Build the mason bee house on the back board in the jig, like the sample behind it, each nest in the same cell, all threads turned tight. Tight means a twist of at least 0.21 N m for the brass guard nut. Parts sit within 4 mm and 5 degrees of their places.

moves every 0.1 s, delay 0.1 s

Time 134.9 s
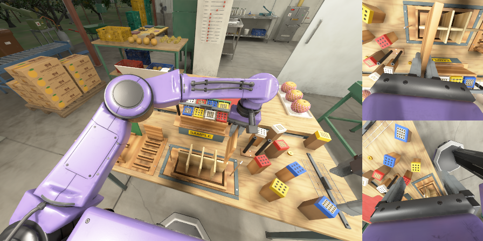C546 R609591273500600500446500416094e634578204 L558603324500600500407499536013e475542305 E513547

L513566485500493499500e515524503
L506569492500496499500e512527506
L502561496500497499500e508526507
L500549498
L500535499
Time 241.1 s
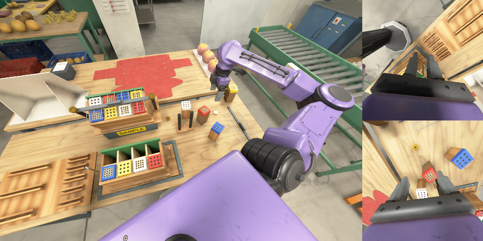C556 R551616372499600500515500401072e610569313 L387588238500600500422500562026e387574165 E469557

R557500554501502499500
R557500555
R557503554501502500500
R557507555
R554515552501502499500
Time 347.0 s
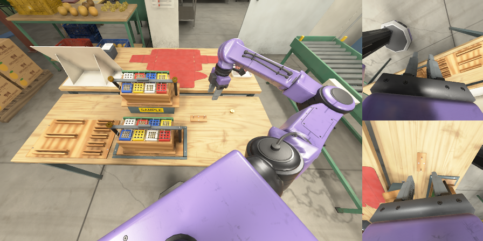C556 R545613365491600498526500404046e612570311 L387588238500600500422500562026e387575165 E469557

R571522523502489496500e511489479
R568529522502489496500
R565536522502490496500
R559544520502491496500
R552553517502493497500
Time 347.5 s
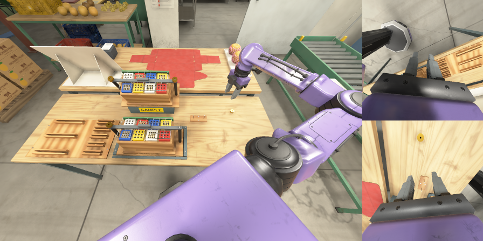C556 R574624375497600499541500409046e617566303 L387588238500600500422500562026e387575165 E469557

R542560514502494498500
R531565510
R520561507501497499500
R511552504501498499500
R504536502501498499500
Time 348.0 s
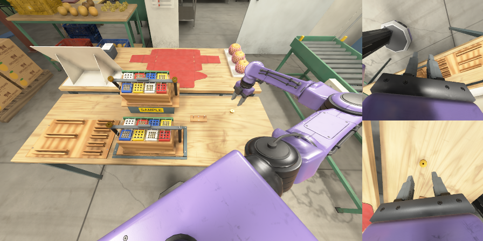C556 R589647380499600499547500412046e616569305 L387588238500600500422500562026e387575165 E469557

R501521501
hold
hold
hold
hold
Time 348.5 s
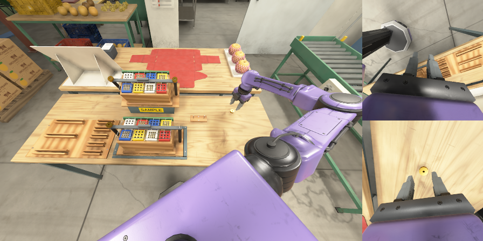C556 R590654380500600500549500413046e615570306 L387588238500600500422500562026e387575165 E469557

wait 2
R500504499500502500500
R500510498500505500500
R501516498500508500500
R501519499500510500500
R501521499500509500500
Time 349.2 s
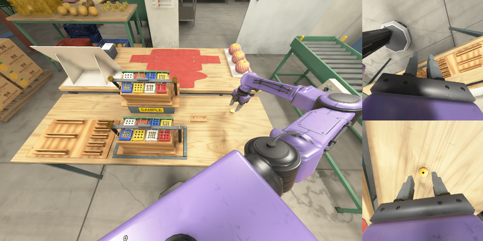C556 R590658380500600500543500410046e615571306 L387588238500600500422500562026e387575165 E469557

R501521499500508500500
R501522499500506500500
R500521499
R500516499
R500509500
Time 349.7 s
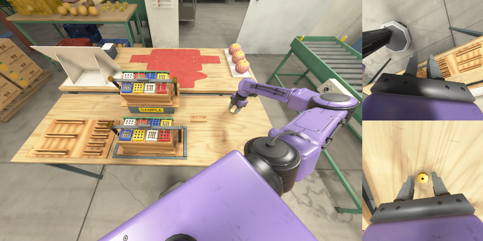C556 R590665380500600500536500407046e614572308 L387588238500600500422500562026e387575165 E469557

hold
hold
hold
R500500500500500500460
R500500500500500500460
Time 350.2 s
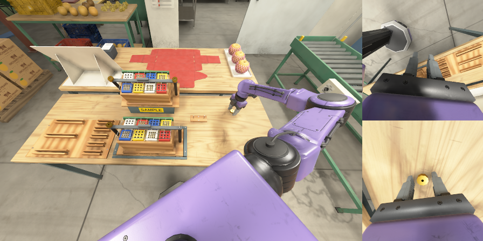C556 R590667380500600500535500406032e614573309 L387588238500600500422500562026e387575165 E469557

R500500500500500500468
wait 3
R500491500 L503501508500498500520
R499480499500499500500 L506503518500495500500
R494465497500497500500 L512505533500491500500
R487454492500495500500 L517507546500488500500
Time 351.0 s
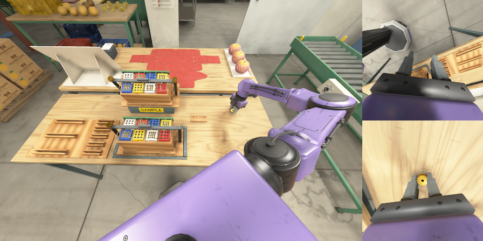C556 R590664379500600500536500407025e614572307 L388589241500600500420500560046e385572168 E469557

R474449483500490500500e508482483 L521508557500485500500
R462450475500486500500e509482482 L524509564501484500500
R452456467500481499500 L525510568501483500500
R446461463499479499500 L526511569501482500500e489466562
R443464462499477499500 L526511569501482500500
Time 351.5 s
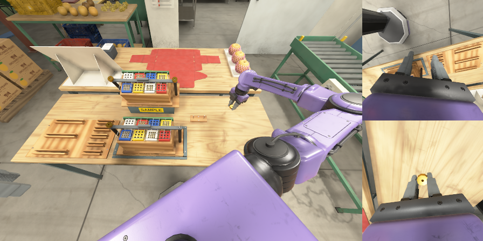C556 R580647373500600501547501412025e617566302 L395591261500600499411500545046e379560182 E469557

R442466461499477500500 L526510569501482500500
R441467460499477500500 L527510569502482500500
R440467460500477500500 L526510569502482500500
R440467460500477500500 L527510569502482500500
R440467460500476500500 L526511569501482500500e517488568
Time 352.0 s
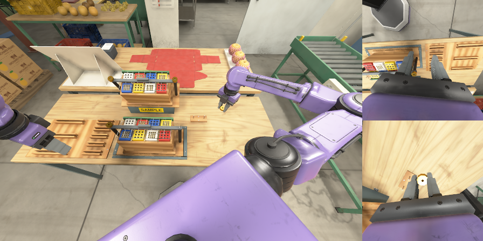C556 R556632357501600501574500432025e618566301 L406596290500600499402500520046e380547214 E469557

R441468460500476500500 L526512569501482500500e521492567
R440468460500476500500 L526515567501482500500e524498565
R441468460499477500500 L524522562501484500500
R440467460499477500500 L521529554501487500500
R441467461500477500500 L515533539501490499500
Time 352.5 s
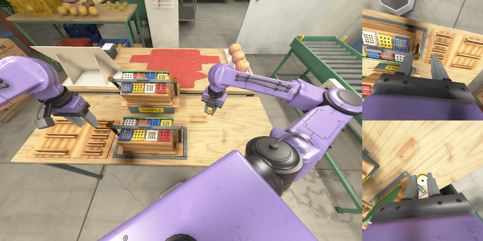C556 R535621343501600502590500455025e613570310 L414601313499600499400499499046e386545234 E469557

R440467461500477500500e449518551 L509530524501493499500
R440468460500476500500e441514551 L504521511
R440472460500477500500e434509548
R446486463500480500500
R454502469500484500500
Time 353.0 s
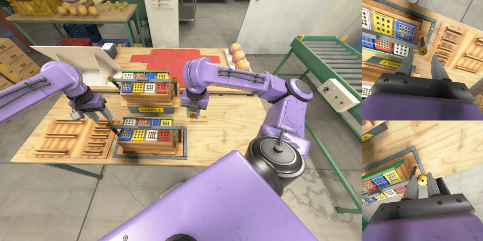C556 R510607326500600502599500488025e588576332 L418610324500600499401500489046e391549244 E469557

R470516479500489501500
R483522488500493501500
R494523495500496501500 L501500500
R499521498
R500515499
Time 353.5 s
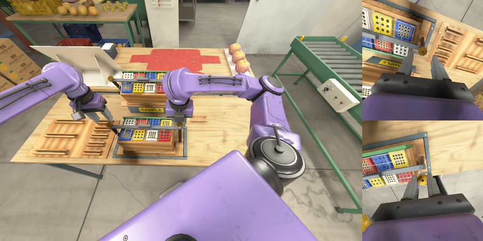C556 R500613319500600502600500501025e580581336 L418611324500600500401500489046e391549244 E469557

hold
hold
hold
hold
hold
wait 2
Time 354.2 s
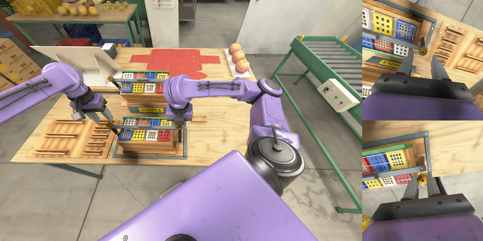C556 R500616319500600502600500502025e580582335 L418611324500600500401500489046e391549244 E469557

hold
R500501503499500500500 L500505499500505500500
R500502506498500500500 L500510499500510500500
R500503510e502507498 L499515499500516500500
R500503510 L499518499501518501500
R500504508 L499520499501517501500e495516501
R500506504 L500522499501514500500e495517501
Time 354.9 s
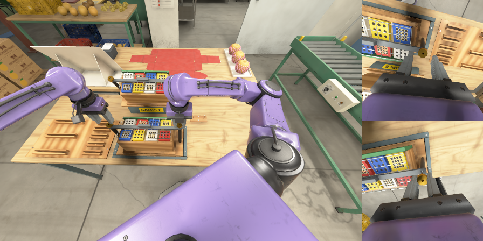C556 R500617321500600501600500502025e580583335 L418614323500600500400500502046e390552244 E469557

R500507502 L500522499500510500500e497515502
R500507500 L500520500e498513502
R500507500 L500514500
R500507500 L500508500
R500507500
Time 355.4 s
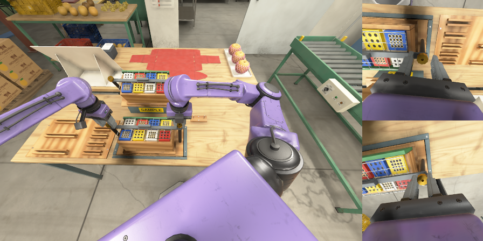C556 R500620323500600501600500502025e581585334 L418622323500600500401500516046e389557245 E469557

R500508499
R500507499
R500507500
hold
hold
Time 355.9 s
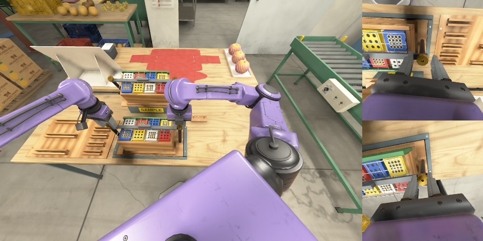C556 R500622322500600501600500502025e581587334 L418623323500600500401500516046e389558245 E469557

L500500500500500500460
L500500501500500500460
L500500501500500500460
L500500501500500500490
R500503500500503500500 L500500501500503500490
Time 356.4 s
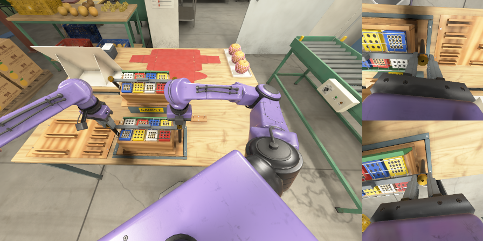C556 R500623323500600501600500502025e581587334 L418623323500600500401500516026e389558245 E469557

R500503500500521500500 L500500501500523500490
R500503500500542500500e502493500 L500500501500546500500e498513500
R500503500500560500500 L500500501500565500500
R500503500500569500500e503489501 L500500501500574500500e496521500
R500503500500572500500 L500500500500577500500
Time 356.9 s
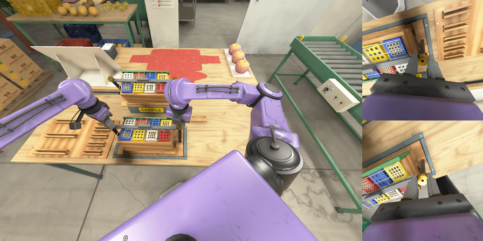C556 R500623323500600501595500470025e582585334 L418623323500600500413500549026e388560245 E469557

R500503500500573500500e502489501 L501500500500578500500e498522501
R499503500500573500500 L501500500500578500500
R500503500500573500500 L501500500500579500500e499522501
R500503501500573500500e501490500 L501500500500579500500
R500503501500573500500 L501500500500579500500e500521501
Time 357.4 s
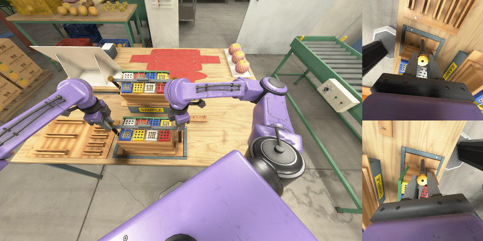C556 R500622322500600501530501405025e582579335 L417623323500600500498500600026e387568245 E469557

R500503501500574500500 L501500499500578500500e501520502
R500503501500574500500 L501500499499578500500e502521502
R500503501500574500500 L501500499499578500500
R500503501500573500500 L501500499499579500500e503522501
R500503501500573500500 L501499499500579500500
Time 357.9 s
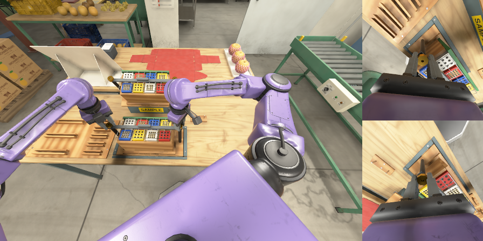C556 R500623322500600500431500428025e583574335 L418623323500600500591500542026e388577245 E469557

R500503501500573500500 L500499499500579500500e504522501
R500503501500573500500 L500499499500578500500
R500503501500570500500e500491500 L500499499499574501500e505520501
R500503501500552500500 L500499499500555501500
hold
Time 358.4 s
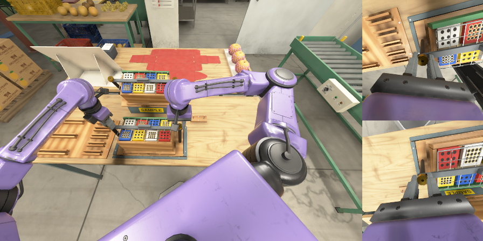C556 R500623322500600500400500505025e583570335 L418624323500600501588500452026e389584246 E469557

hold
L499499500500504500500
hold
hold
hold
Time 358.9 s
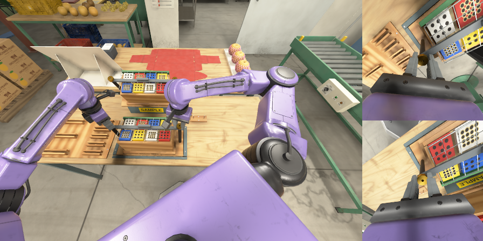C556 R500623323500600500405500531025e583569335 L418623323500600501570500429026e389586246 E469557

R500503501500501500513 L499499500499499500512
hold
hold
R500500500500500500500 L500500500500500501500
R500499500500488500500 L501500499500488501500
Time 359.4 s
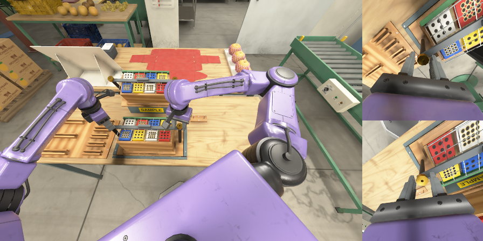C556 R500624323500600500405500532038e583569335 L418623323500600500571500429038e390586246 E469557

R500499499500466500500 L501500499500467500500e497492498
R500500500500444500500e499509501 L500500499500445500500
R500500500500431500500 L500500500500431500500
R500500500500425500500e499513500 L500500500500426500500e495482497
R500500500500424500500 L500500500501425500500
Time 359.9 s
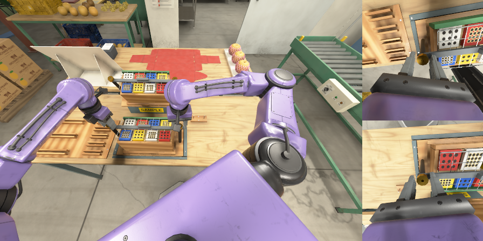C556 R500623323500600500403500478038e583571335 L418623323500600500597500476038e389583246 E469557

R500500499500423500500e499514500 L500500500501424500500e496481498
R500500499500424500500 L500500500501424500500
R500500499500424500500e499514500 L500500500500424500500e499482499
R500500500500424500500 L500500500500424500500
R500500500500423500500e499515499 L500500500500424500500e500483498
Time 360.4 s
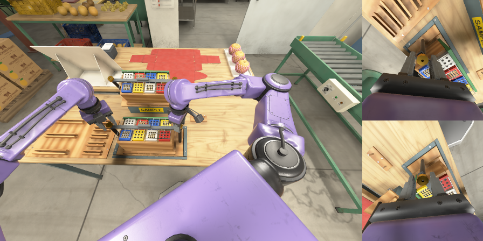C556 R500623322500600500478500402038e583577335 L418623323499600500564500577038e387573245 E469557

R500500500500423500500 L500499500500424500500
R500500500500423500500 L500500500500424500500e500481498
R500501500500424500500 L500500500500424500500
R500501500500424501500e499516498 L500500500500425500500e501482499
R500500500500424501500 L500499500501425500500
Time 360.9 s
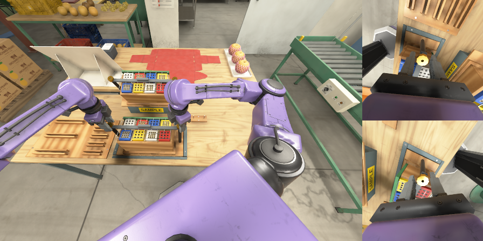C556 R500623323500600500572500431038e582582334 L418623323499600500468500595038e387565245 E469557

R500500499500423501500e498517497 L500499500501425500500e502482499
R500500499501423500500 L500500499500424500500
R500500499501423500500e496519498 L500500499500424499500e503482500
R500500500500424500500e497514498 L500500500500424499500
R500500500500424500500 L500500500500424500500
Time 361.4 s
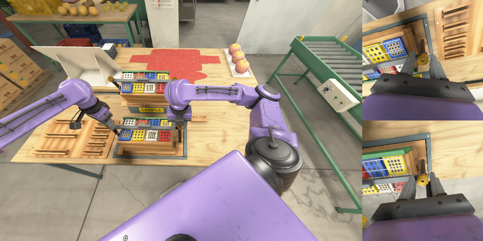C556 R500623322500600500597500526038e581589333 L418623323500600500403500523038e389558245 E469557

R500500500500424500500e500503499 L500500500500424500500e507479501
R500500500500424501500 L500499500500424500500
R500500499500424501500e501499500 L500499500500424500500e508480501
R500500500500424500500e500498501 L500499500500424500500
R500500500500423500500 L500500500500424500500
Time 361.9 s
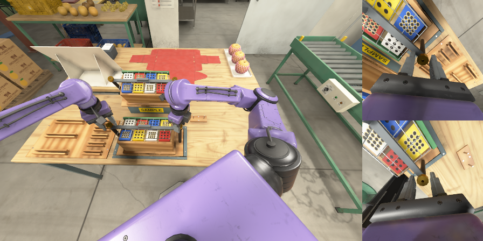C556 R500624322499600500529500596038e581590333 L418623323500600500429500429038e392550246 E469557

R500500500500423500500e500500500 L500500500501424500500e511478501
R500500499500423500500 L499500500501424500500
R501500499500436500500 L500499500500437500500e511482501
R501500499500458500500 L500499499500458500500
R500500500500479500500
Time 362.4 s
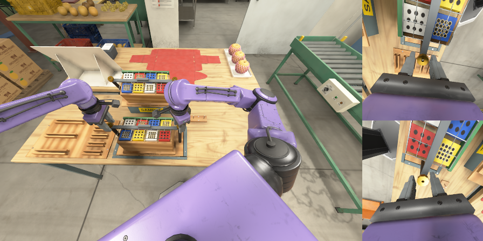C556 R500623322500600500441500581038e580591333 L418623323500600500513500401038e396542247 E469557

hold
R499500500500498500492 L500500500500498500492
hold
R500500500500500500492
L500500500500501500492
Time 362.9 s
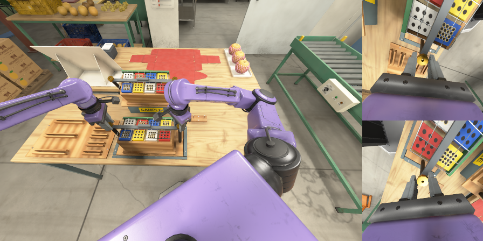C556 R500623322500600500436500577027e580591333 L418623323500600500519500402030e397541247 E469557

hold
hold
R501500500500512500492 L500500500500512500500
R501500500500534500500 L500500500500534500492e492511498
R501500500500556500500 L500500500500556500500
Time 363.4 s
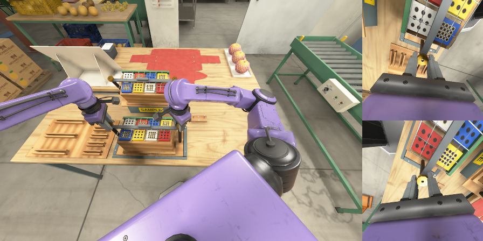C556 R500623322500600500443500582027e580591333 L418623323500600500509500400027e396542246 E469557

R501500500500570500500e505483502 L500500500500570500500e486523497
R501500500500576500500 L500500500500576500500
R501500500500578500500e503484502 L500500500500577500500e487525498
R501500500500578500500 L500500500500577500500
R501500499500578500500e502485501 L500500500500577500500e490524498
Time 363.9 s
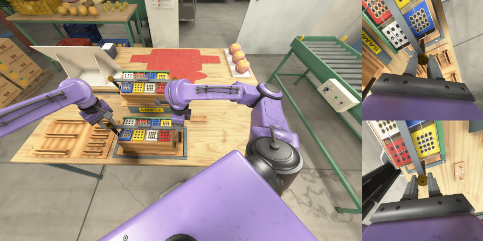C556 R500623322499600500526500597027e582585334 L418623323500600500429500429027e392548246 E469557

R501499499500578500500 L500500500500577500500
R501499499499578500500e501486501 L500500500500578500500e493522500
R500499499499578500500 L500500500500578500500e493523498
R500499499499578500500 L500500500500578500500
R500499499499578500500 L500500500500577500500e496522501
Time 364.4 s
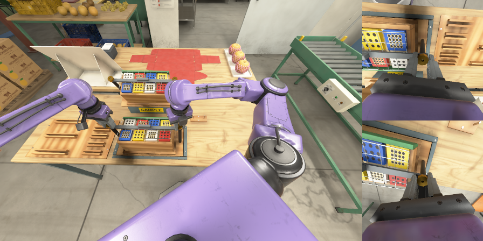C556 R500624322499600501598501517027e583579334 L418623323500600500406500535027e388559245 E469557

R500499499499578500500e500488500 L500500500500577500500
R500499499500577500500 L500500500500578500500e497522500
R500499499500577500500 L500500500500578500500
R500499499500577500500 L500500500500578500500e499523501
R500499499499578500500 L500500500500578500500
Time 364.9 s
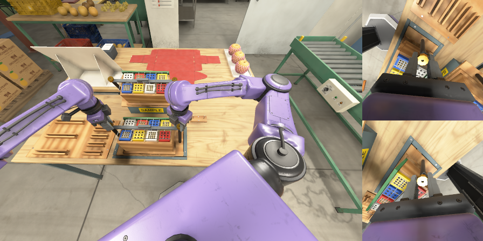C556 R500624322500600501573501431027e583576334 L418624323500600500472500596027e387566245 E469557

R499499499499578500500 L500500500500578500500e500521501
R499499499499578500500 L500499500500578500500
R499499499500577500500e499487500 L500499500500577500500e501520500
R499499500500577500500 L500499500500577500500
R500499500500577500500e500489500 L500499500500577500500e502521502
